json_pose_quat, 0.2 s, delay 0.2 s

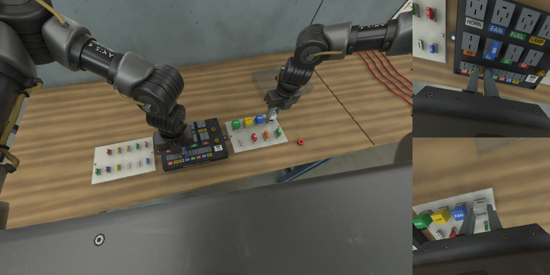R 479 -349 56, 0 0 -100, 7 -100 0, 27. L 362 46 73, 0 0 -100, 7 -100 0, 13. Base. Camera 115 -11 602, 47 -8 -88, -16 -99 0
{"right": {"position": [0.479, -0.349, 0.056], "rotation": [0.001, 0.999, 0.033, -0.001], "gripper": 0.027}, "left": {"position": [0.362, 0.046, 0.073], "rotation": [0.001, -0.999, -0.035, 0.002], "gripper": 0.013}, "base": [0.000, 0.000, 0.000]}

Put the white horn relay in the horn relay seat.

{"right": {"position": [0.478, -0.290, 0.107], "rotation": [0.000, 0.999, 0.034, -0.001], "gripper": 0.000}, "left": {"position": [0.378, 0.113, 0.099], "rotation": [0.002, -0.999, -0.035, 0.001], "gripper": 0.019}}
